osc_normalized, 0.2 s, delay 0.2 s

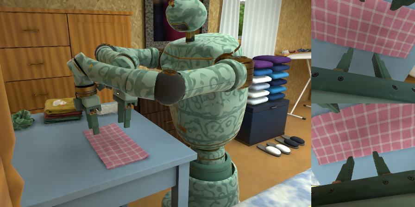R 469 55 893, 9 0 -100, 1 -100 0, 45. L 578 52 893, -8 1 -100, -1 100 1, 46. Base. Camera 757 789 1204, -48 -83 -30, -87 50 -1

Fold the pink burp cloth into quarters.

[-0.004, 0.001, -0.097, 0.000, 0.000, 0.000, 0.17, -0.010, -0.001, -0.101, 0.000, 0.000, 0.000, 0.16, 0.000, 0.000, 0.000]
